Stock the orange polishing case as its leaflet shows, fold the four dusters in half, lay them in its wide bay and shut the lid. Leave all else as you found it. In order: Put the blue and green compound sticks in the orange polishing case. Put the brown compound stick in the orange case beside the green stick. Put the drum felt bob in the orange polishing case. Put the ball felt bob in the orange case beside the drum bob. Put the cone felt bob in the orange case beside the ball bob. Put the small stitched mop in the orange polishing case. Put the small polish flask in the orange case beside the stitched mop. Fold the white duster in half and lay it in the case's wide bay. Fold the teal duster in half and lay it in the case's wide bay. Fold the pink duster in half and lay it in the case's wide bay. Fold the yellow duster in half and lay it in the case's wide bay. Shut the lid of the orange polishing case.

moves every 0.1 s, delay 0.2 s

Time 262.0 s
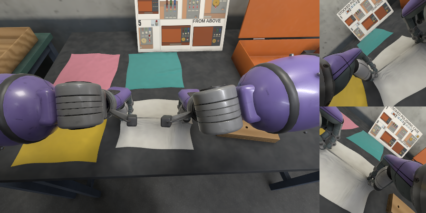C554 R519597310500600502496498600000t516535623i523545624m506542623r490543555e595535286 L476596312500600502487502401000t517461624i523448625m504470615r490457556e397548275 E500554

R499487500e500488502 L501486500
R499482500 L501482501
R500478501 L501479501
R500475502 L500476501e500485505
R500474502 L500473502e499483505
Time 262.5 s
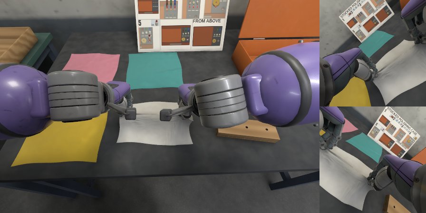C554 R519589310500600502496498600000t516535623i523545624m506542623r490543555e595529287 L476588312500600502487502401000t517461624i523448625m504470615r490457556e397545276 E500554

R500472503 L500472504e499484505
R500471505 L500471505e502484506
R500471507 L500471506
R500471509 L500470508
R500470511 L499470512
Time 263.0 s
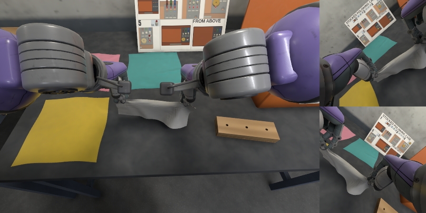C554 R519573312500600502496498600000t516535623i523545624m506542623r490543555e596520286 L476573314500600502487502401000t517461624i523448625m504470615r490457556e398536279 E500554

R500470513e500482498 L499471514
R499472514 L499472514
R499473514 L500473513
R500478511 L500477511
R500480509 L499480510
